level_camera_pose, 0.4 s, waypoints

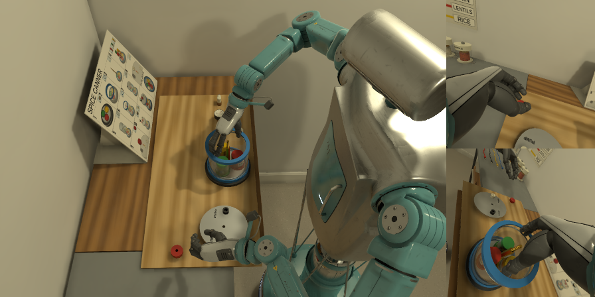R 7 1030 829, 0 100 0, -70 0 -72, 91, tips 16 -2 126, 24 104 125, 7 104 125. L -67 1030 501, -41 58 71, 86 0 51, 18, tips 15 -30 125, 21 -63 125, 4 -63 125. Base. Camera 1180, -1 79 62, 100 1 0
R502758457500600500430500428091t500500500i500500500m500500500 L483757375459558571586500551018t500500500i500500500m500500500 B500500500

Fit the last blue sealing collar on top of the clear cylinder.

R502759458503600495431498428096t504457478i502512495m496537485 Li500499500m500499500
